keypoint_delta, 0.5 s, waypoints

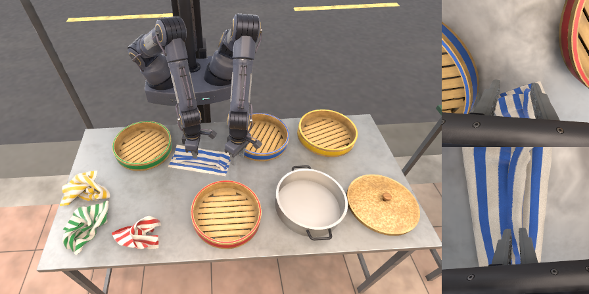R -136 1000 823, 0 100 0, -13 0 -99, 10. L 47 968 770, 0 100 0, -65 0 -76, 44. Base. Camera 1796, -2 76 65, 100 2 0

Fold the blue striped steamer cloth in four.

R517507517499500490499500510 L513496508487500515513500484 B500500500
